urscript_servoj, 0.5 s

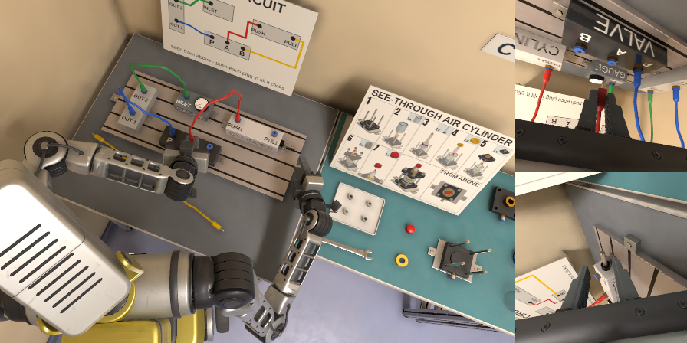R joints -23 14 44 120 -118 57 -115, 373 -442 74, 89 5 -45, -45 20 -87, 33. L joints 86 -8 -105 98 -147 89 -76, 441 -132 133, 78 -10 -61, 14 99 3, 12. Torso joints 461. Base. Camera 15 -221 1182, 30 -8 -95, -6 -100 6
servoj([-0.3969, 0.2359, 0.7751, 2.1018, -2.0535, 0.9893, -2.0009]) # right
rq_move(179) # right
servoj([1.5016, -0.1379, -1.8246, 1.7074, -2.5645, 1.5611, -1.3188]) # left
rq_move(227) # left
set_torso([0.461])
set_base([0.000, 0.000, 0.0000])

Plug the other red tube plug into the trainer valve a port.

servoj([-0.3968, 0.2366, 0.7756, 2.1027, -2.0534, 0.9902, -1.9994]) # right
servoj([1.4552, -0.1034, -1.8726, 1.6203, -2.6233, 1.4431, -1.3179]) # left
rq_move(254) # left
set_torso([0.460])
set_base([0.000, 0.000, -0.0004])
